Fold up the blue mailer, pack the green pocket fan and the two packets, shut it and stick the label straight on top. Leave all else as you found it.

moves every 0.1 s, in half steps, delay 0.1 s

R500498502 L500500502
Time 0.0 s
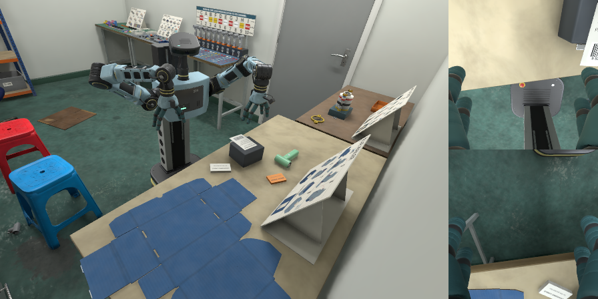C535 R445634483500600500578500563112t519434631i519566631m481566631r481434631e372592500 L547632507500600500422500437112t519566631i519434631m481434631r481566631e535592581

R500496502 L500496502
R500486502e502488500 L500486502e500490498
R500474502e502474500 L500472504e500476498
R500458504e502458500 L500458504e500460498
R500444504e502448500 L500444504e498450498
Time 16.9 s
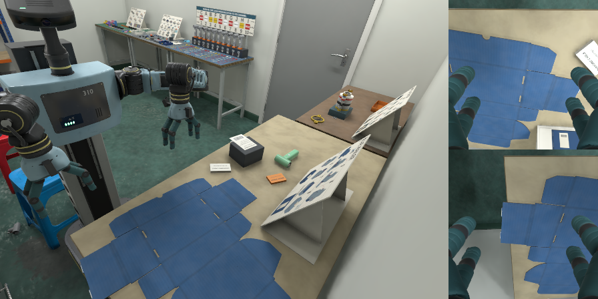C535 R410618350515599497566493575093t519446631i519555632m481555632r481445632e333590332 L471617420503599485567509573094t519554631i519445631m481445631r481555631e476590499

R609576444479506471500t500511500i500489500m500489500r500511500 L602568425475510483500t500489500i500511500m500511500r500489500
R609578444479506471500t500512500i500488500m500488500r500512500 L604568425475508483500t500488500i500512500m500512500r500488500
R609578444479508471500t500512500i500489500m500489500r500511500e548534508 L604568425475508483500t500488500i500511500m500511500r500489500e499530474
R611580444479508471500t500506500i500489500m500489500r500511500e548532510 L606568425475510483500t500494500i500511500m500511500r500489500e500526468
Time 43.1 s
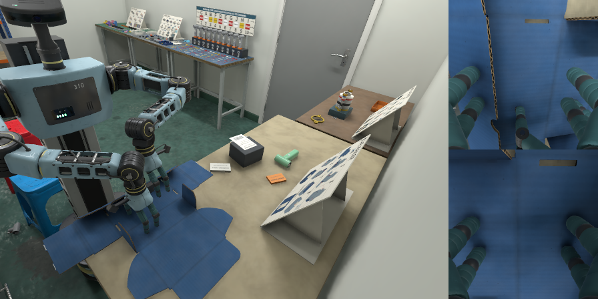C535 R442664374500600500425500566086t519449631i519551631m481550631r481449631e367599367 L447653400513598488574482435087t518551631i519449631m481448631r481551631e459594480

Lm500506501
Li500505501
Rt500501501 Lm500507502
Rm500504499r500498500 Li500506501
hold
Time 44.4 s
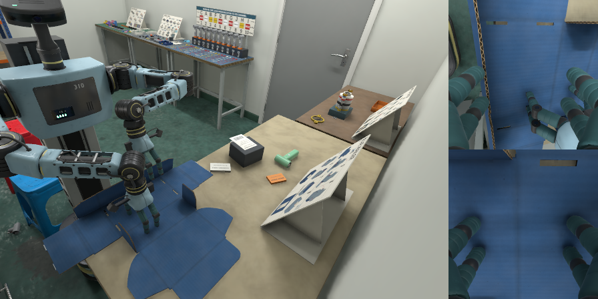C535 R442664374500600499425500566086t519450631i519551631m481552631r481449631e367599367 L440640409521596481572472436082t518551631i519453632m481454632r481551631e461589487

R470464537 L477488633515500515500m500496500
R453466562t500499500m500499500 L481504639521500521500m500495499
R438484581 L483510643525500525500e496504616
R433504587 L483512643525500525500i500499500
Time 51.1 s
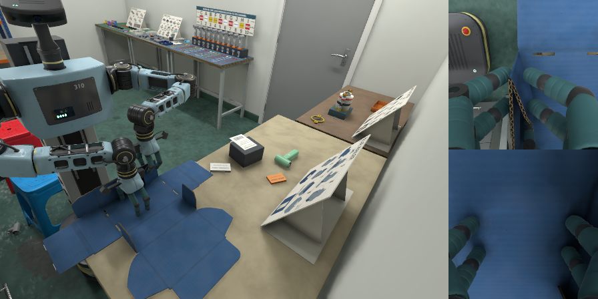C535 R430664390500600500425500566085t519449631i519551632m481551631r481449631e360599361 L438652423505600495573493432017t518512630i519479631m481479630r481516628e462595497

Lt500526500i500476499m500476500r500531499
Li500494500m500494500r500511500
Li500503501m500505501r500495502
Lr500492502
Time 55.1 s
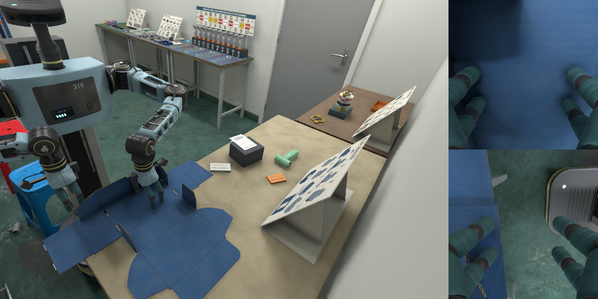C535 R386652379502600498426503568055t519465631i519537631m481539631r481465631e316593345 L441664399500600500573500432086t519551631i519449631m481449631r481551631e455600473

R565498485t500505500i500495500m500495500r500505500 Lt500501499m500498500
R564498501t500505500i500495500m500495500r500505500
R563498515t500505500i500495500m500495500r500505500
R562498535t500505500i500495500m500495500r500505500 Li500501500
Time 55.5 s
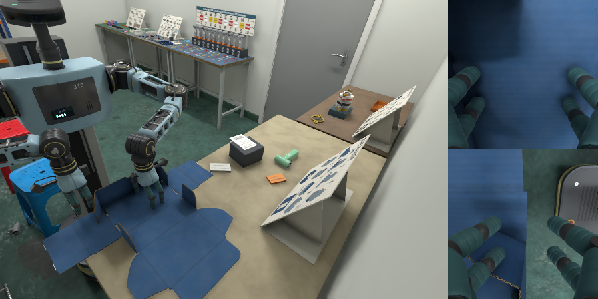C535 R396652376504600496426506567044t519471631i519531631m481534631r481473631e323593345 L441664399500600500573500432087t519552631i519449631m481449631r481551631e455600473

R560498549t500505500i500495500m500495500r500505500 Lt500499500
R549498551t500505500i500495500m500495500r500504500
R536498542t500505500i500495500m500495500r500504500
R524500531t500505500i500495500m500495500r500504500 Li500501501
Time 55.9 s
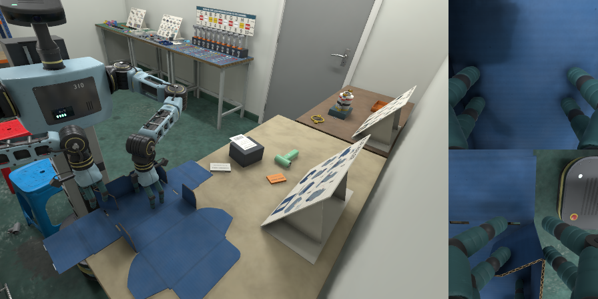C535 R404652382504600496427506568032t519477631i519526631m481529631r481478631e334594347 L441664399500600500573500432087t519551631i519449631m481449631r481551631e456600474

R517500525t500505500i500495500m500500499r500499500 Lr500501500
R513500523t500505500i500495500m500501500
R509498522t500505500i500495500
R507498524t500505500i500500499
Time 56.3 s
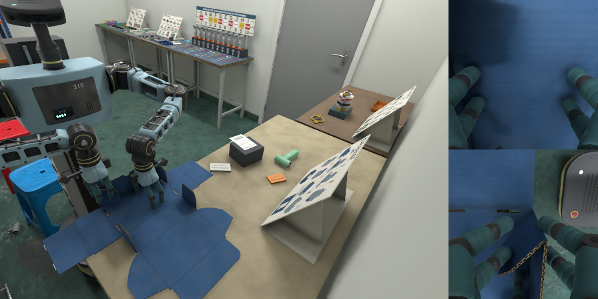C535 R407652386505600495426507567022t519484631i519522631m481528631r481478631e339594348 L441664399500600500573500432086t519551631i519449631m481448631r481551631e455600473

R505498520t500505500i500500499
R501500518t500505500
R497500514t500505500 Lm500501500
R495500510t500505500i500500501
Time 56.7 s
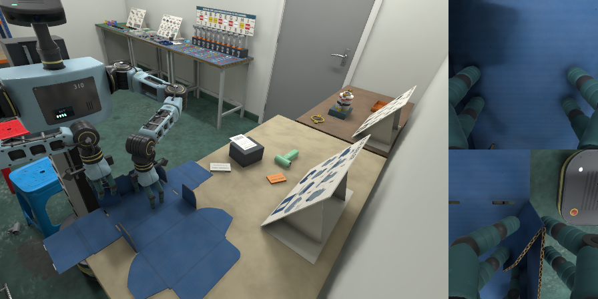C535 R408652389505600495426507567017t519490631i519523631m481528631r481477631e341594349 L441664399500600500573500432086t519551631i519449631m481448631r481551631e455600473

R496500508t500505500i500501500
Rt500501499i500496499m500495499r500504499 Lm500501500
R498500502t500505497i500488496m500487497r500512497
Rt500509494i500480493m500479494r500520493
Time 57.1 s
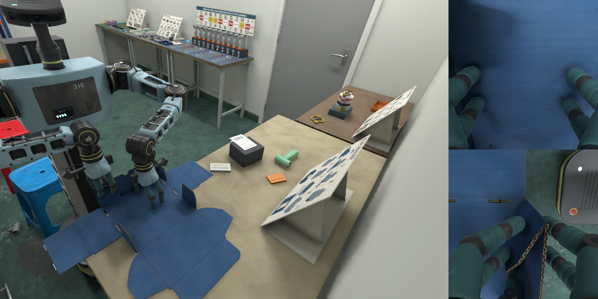C535 R407652390505600496427507568012t519494630i519523631m481526631r481478631e341594349 L441664399500600500573500432086t519551631i519449631m481449631r481551631e455600473

R500498500t500512493i500476491m500478492r500522491
Ri500481492m500485494r500516493 Li500501500m500501500
Rt500511495i500483493m500487495r500510496
hold
Rt500511495 Lr500500501
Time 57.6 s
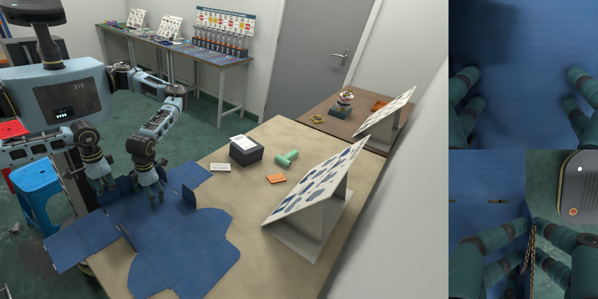C535 R407652390505600496426507567000t519499628i519514629m481514628r481493627e341594349 L441664399500600500573500432086t519551631i519449631m481449631r481551631e455600473

Li500501501
hold
hold
R500496500
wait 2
Rt500506497i500491497m500493498r500505498
Rt500499500i500499500m500499500r500499500
Rt500498500i500502500m500502500r500498500 Lr500500499
R500498500t500496500i500504500m500504500r500496500
Rt500483501i500511500m500511501r500488502
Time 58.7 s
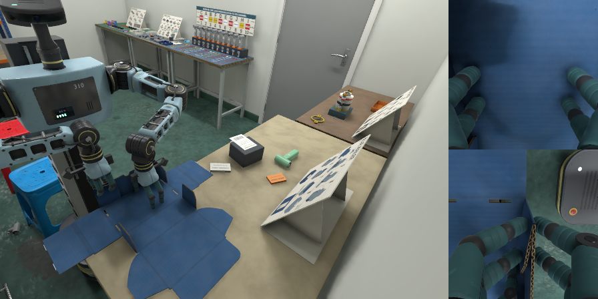C535 R407652390505600496426507567002t518497629i519516630m481516629r481492627e341594349 L441664399500600500573500432086t519551631i519449631m481449631r481551631e455600473

Rt500482502i500513500m500514501r500483503
Rt500486502i500511501m500513501r500482503 Lm500500501
Rt500493501i500505501m500507501r500484502
Rm500500501r500488501 Lt500500501r500500501
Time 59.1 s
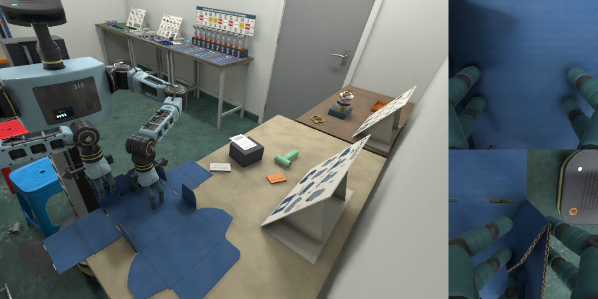C535 R407652390505600496426507567032t518480631i519528630m481529630r481476630e341594349 L441664399500600500573500432086t519551631i519449631m481449631r481551630e455600473

R502500500i500499500m500495500r500497500
R502494498m500492500r500504500 Lm500500499
R504482494i500497500r500506500
R504468492500508498500i500497500m500494500r500507500e498480498 Li500501500
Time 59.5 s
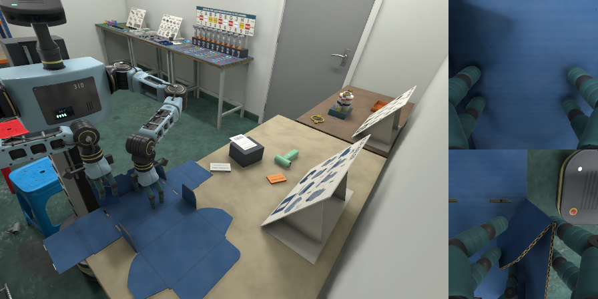C535 R407652390505600496426507567036t518477631i519529631m481528631r481468631e342594349 L441664399500600500573500432086t519551631i519449631m481449631r481551631e455600473

R502454494500524494500i500494500m500494500
R500446498502538492500r500505500
R500442500503548490500i500497500m500494499
R502444496503550488500r500501500 Lr500499500
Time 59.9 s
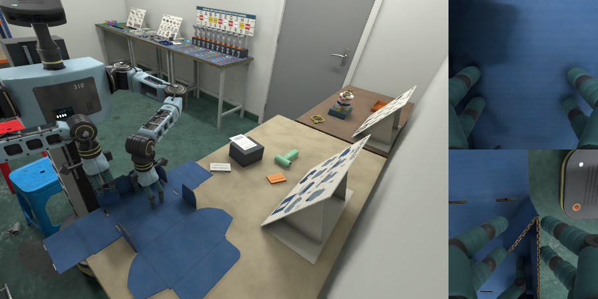C535 R408646389507600495433508574031t518477631i519524631m481524632r481474631e341591349 L441664399500600500573500432086t519551631i519449631m481449631r481551631e455600473

R509452490503552488500m500499499r500502500 Lm500500501
R517464479503552488500m500502500 Lt499500500
R528478465505554488500
R536490456505554488500
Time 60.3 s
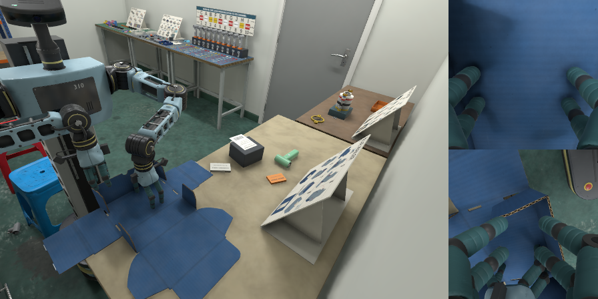C535 R409638388512599494456510589030t518477631i519523631m481521631r481476631e339588349 L441664399500600500573500432086t519551631i519449631m481449631r481551631e455600473

R541496448505552488500
R545500446503552488500
R545502444503552488500e506496502
R547504444503552488500e512496505
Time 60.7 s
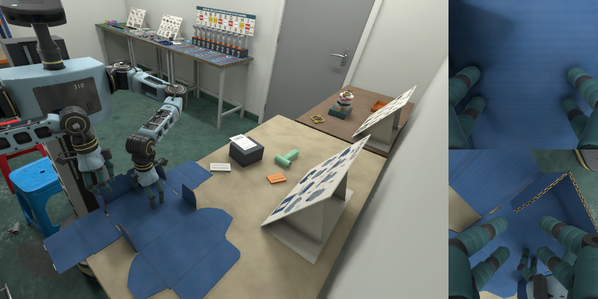C535 R415637380516599493483510598030t518477631i519523631m481522631r481477631e339589348 L441664399500600500574500432086t518551631i519449631m481449631r481551631e455600473

R547504442503552488500e512498505
R547504442501554488500
R547504442501554488500 Lt500500499
R547504444501552486500
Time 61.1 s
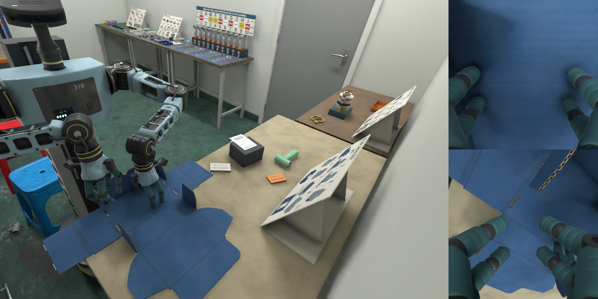C535 R422638371519598490512508599030t518477631i519523631m481522631r481477631e341588349 L441664399500600500574500432086t518551631i519449631m481449631r481551631e455600473

R547504442503552486500
R547504442503552486500 L498500502
R547504442503554488500 L496482500t500500501
R545506444503552488500 L489470489
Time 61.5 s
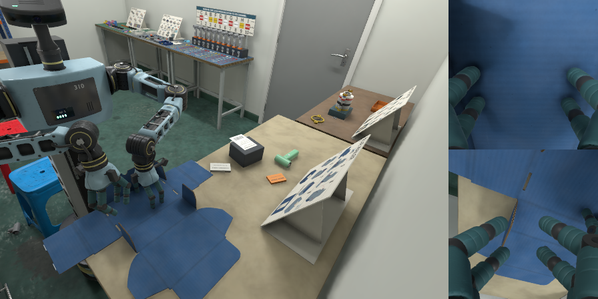C535 R430638362521597486539505592030t518477631i519523631m481522631r481477631e344589351 L441664399500600500574500432086t518551630i519449631m481449631r481551631e456600474

R543508450501552488500 L475466471
R534524460501544488500 L468482460i500499500r500501500
R524548471 L468508458
R513572485 L476528469
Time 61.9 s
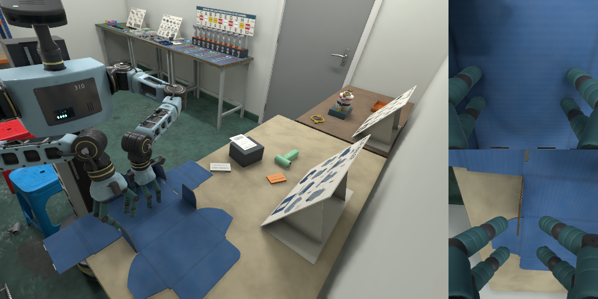C535 R437640354522596481563501578030t518477631i519523631m481522631r481477631e349591353 L438661396500600500573500432085t518551631i519450631m481449631r481551631e454599470

R504588494e506534504 L485536483
R500578500 L492530494
R498552502
hold
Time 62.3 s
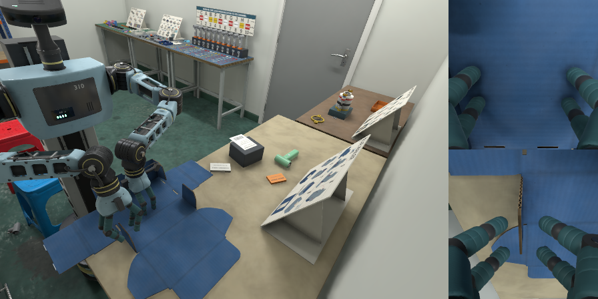C535 R439651351523595480568500574030t518477631i519523631m481522631r481477631e350595353 L436664391500600500574500432086t518551631i519449631m481449631r481551631e451600466

hold
R500504500 Lr500499500
hold
hold
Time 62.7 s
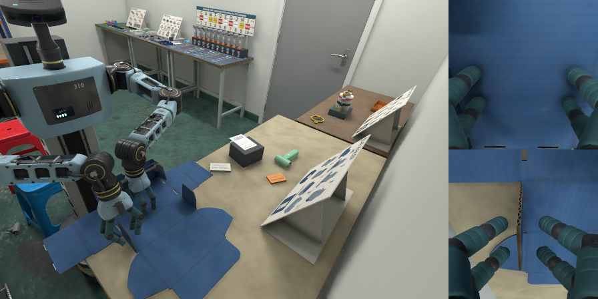C535 R438654352523595479567500574030t518477631i519523631m481522631r481477631e350597354 L436664391500600500574500432086t518551631i519449631m481449631r481552631e451600466

hold
hold
R500502500
Lt501500500
Lr500499500
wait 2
Rm500492500r500507501 L498514502500498500500
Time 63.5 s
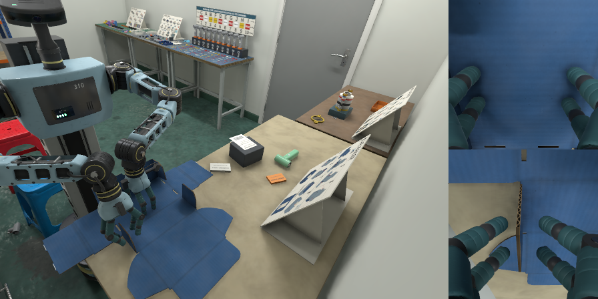C535 R438655352523595479567500574030t518477631i519523631m481522631r481477631e350597354 L436664391500600500573500432086t519551631i519449631m481449631r481551631e451601466

Rm500486496r500514496
Rm500486495r500514495 Lm500499500
Rm500486495r500514495 Lt500499500i500499500
Rm500487494r500514494
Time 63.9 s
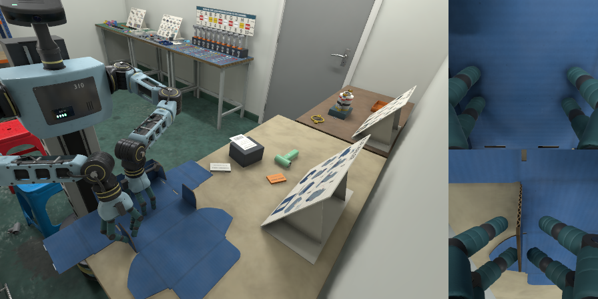C535 R438655352523595479567500574030t518477631i519523631m481510628r481489628e350597354 L435664391500600500573500432086t519551631i519449631m481449631r481551631e451601466

Rm500487493r500513493
Rm500487493r500513493 Lr500499501
Lt499500500
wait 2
R498494500
R496488502
R490480507 Lt500500501
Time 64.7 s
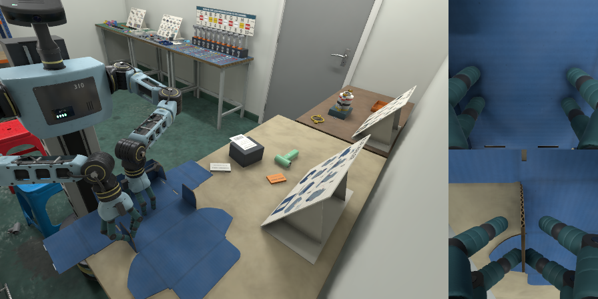C535 R438655352523595480567500574030t518477631i519523631m481507626r481493627e350597354 L436664391500600500573500432086t518551631i519449631m481449631r481551631e451601466

R483474513500500502500
R475470521 Lm500500499
R471470527502500502500 Lm500501500
R464470532 Lm500501500
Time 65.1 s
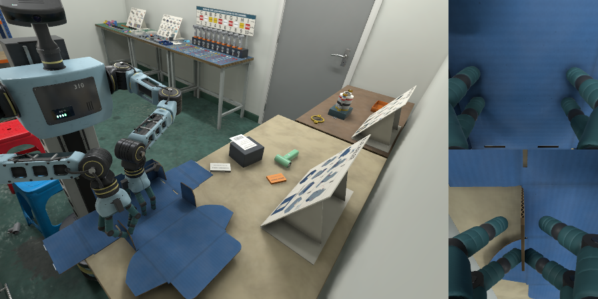C535 R436652353522595480567500574030t518477631i519523631m481507627r481492627e349596353 L435664391500600500573500432086t518551631i519449631m481449631r481551631e451601466

R458474538502500502500 Lt501500500i500500501r500499500
R454480542502500502500 Lm500500501
R452488544 Li500501500
R454496544504500504500 Lm500501501
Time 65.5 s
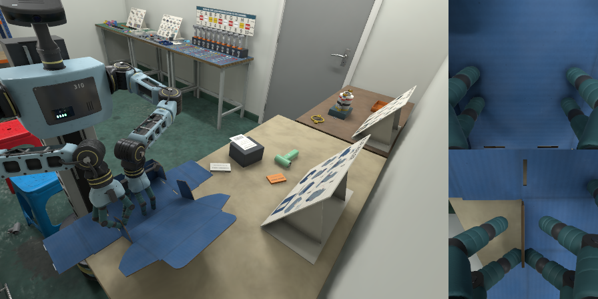C535 R431649358522596480567500574030t518477631i519523631m481507627r481492627e345594351 L436664391501600500573499432086t518551631i519448631m481449631r481551631e451600466

R454502542 Li500501500
R456510540504500504500
R458516536
R462522534504500504500e486504495
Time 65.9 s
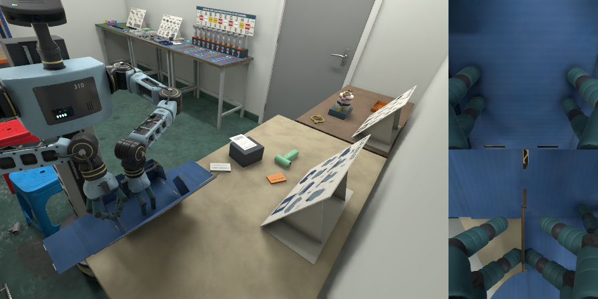C535 R424648364521596482567500574030t518477631i519523631m481507627r481492627e341595349 L435664391500600500573500432086t519551631i519449631m481449631r481551631e451601466

R466524530
R473524527504500504500
R477524521
R481520517
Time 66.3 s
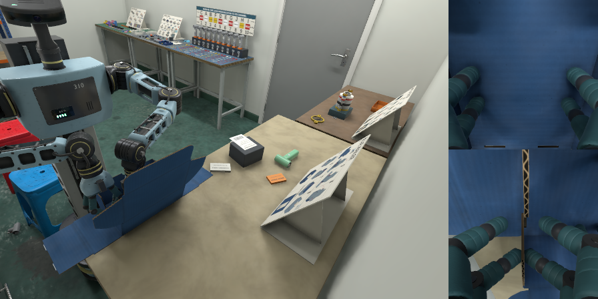C535 R419651369520597483567500574030t518477631i519523631m481507626r481493627e338595348 L435664391500600500573500432086t519551631i519449631m481449631r481551631e451601466

R483516515
R485510515
R485506513
R487502511
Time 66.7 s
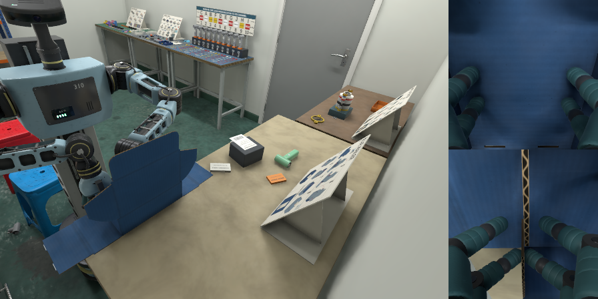C535 R416654372519597483567500574030t518477631i519523631m481507627r481493627e337596348 L435664391500600500573500432086t519551631i519449631m481449631r481551631e451601466

hold
hold
Lt501500500i500502501
Lm500502500
